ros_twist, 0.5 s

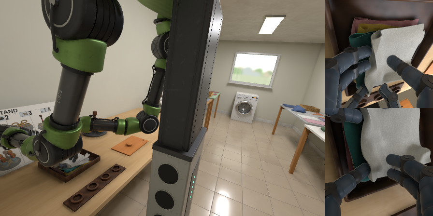R 411 60 881, 24 -40 -88, -4 -91 41, 21, tips 0 -20 145, 12 19 146, -12 19 146. L 496 60 880, -24 -41 -88, 4 -91 42, 21, tips 0 20 145, 12 -18 147, -12 -19 147. Base. Camera -230 486 1381, 38 -89 -26, -90 -41 11

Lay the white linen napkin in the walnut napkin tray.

right_twist: {linear: {x: -0.001, y: 0.005, z: 0.003}, angular: {x: 0.00, y: 0.00, z: 0.00}}
right_gripper: {position: 0.020}
right_thumb: {thumb_x: 0.000, thumb_y: 0.002, thumb_z: 0.000}
right_index: {index_x: 0.000, index_y: -0.003, index_z: -0.001}
right_middle: {middle_x: 0.000, middle_y: 0.000, middle_z: 0.000}
left_twist: {linear: {x: 0.000, y: 0.014, z: 0.005}, angular: {x: 0.00, y: 0.00, z: 0.00}}
left_gripper: {position: 0.021}
left_thumb: {thumb_x: 0.000, thumb_y: -0.003, thumb_z: -0.001}
left_index: {index_x: 0.000, index_y: 0.000, index_z: 0.000}
left_middle: {middle_x: 0.000, middle_y: 0.000, middle_z: 0.000}
cmd_vel: {linear: {x: 0.000, y: 0.000}, angular: {z: 0.000}}
